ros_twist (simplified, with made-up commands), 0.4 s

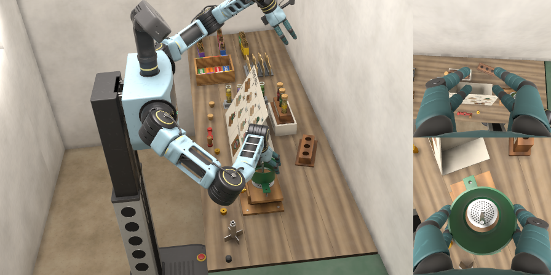R 424 -49 956, 11 32 -94, 94 -33 0, 101, tips 18 -58 132, 19 59 132, -19 59 132, -19 -59 132. L 569 228 1353, 50 2 -87, 5 -100 0, 39, tips 19 27 131, 19 -28 131, -19 -27 131, -19 27 131. Base. Camera 211 -1458 2175, 1 80 -60, 99 -7 -8

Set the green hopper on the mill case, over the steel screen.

right_twist: {linear: {x: 0.000, y: 0.001, z: -0.009}, angular: {x: 0.06, y: -0.03, z: -0.02}}
right_gripper: {position: 0.086}
right_thumb: {thumb_x: 0.000, thumb_y: 0.000, thumb_z: 0.000}
right_index: {index_x: -0.003, index_y: 0.000, index_z: 0.000}
right_middle: {middle_x: -0.003, middle_y: 0.000, middle_z: 0.000}
right_ring: {ring_x: -0.003, ring_y: 0.000, ring_z: 0.000}
left_twist: {linear: {x: 0.000, y: 0.000, z: 0.000}, angular: {x: 0.00, y: 0.00, z: 0.00}}
left_gripper: {position: 0.039}
left_thumb: {thumb_x: 0.000, thumb_y: 0.000, thumb_z: 0.000}
left_index: {index_x: 0.000, index_y: 0.000, index_z: 0.000}
left_middle: {middle_x: 0.000, middle_y: 0.000, middle_z: 0.000}
left_ring: {ring_x: 0.000, ring_y: 0.000, ring_z: 0.000}
cmd_vel: {linear: {x: 0.000, y: 0.000}, angular: {z: 0.000}}
